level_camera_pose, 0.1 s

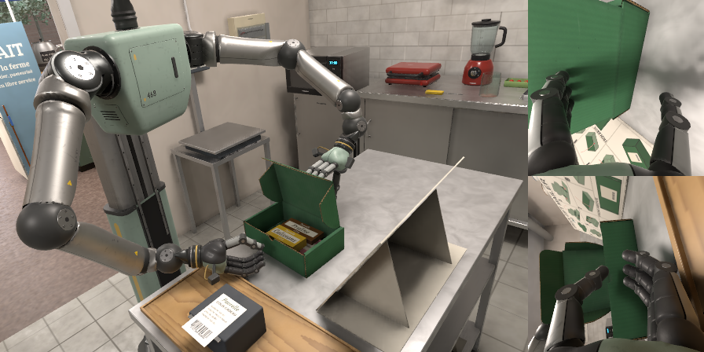R -82 598 757, 99 12 10, -12 99 -2, 20, tips 0 -20 144, 23 18 147, 0 18 147, -23 18 147. L 113 534 938, -55 68 -48, 50 73 46, 126, tips 0 76 144, 23 -74 147, 0 -74 147, -23 -74 147. Base. Camera 1516, -5 44 90, 99 11 0
R480650439599512510488599498020t500500500i500500500m500500500r500500500 L528633484445568452550573546126t500500500i500500500m500500500r500500500 B500500500

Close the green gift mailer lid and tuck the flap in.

R480650440599512510488599498020t500499500 Li500500499m500500499r500500499
